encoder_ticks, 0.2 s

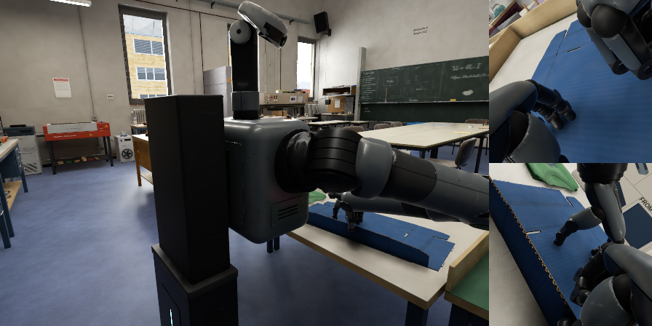R joints 57 54 -82 120 31 -52 62, 504 -12 844, -1 1 -100, 83 56 0, 2, tips 19 21 108, 24 36 73, 6 44 75, -13 40 67. L joints 41 43 -54 99 51 -52 11, 601 66 818, 1 1 -100, -69 72 0, 66, tips 14 -6 123, 27 -89 125, 6 -89 124, -16 -89 121. Torso joints 636. Base. Camera -328 -502 1292, 58 79 -22, 80 -60 -2
2697,2665,1110,3416,2401,1453,2752,2,19,21,108,24,36,73,6,44,75,-13,40,67,2511,2539,1431,3170,2625,1458,2169,66,14,-6,123,27,-89,125,6,-89,124,-16,-89,121,636,0,0,2048

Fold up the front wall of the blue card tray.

2701,2656,1111,3387,2413,1470,2737,1,17,22,107,24,35,73,6,44,75,-13,40,66,2508,2533,1425,3158,2627,1462,2166,66,16,-6,124,27,-88,125,6,-88,124,-17,-89,121,636,0,0,2048
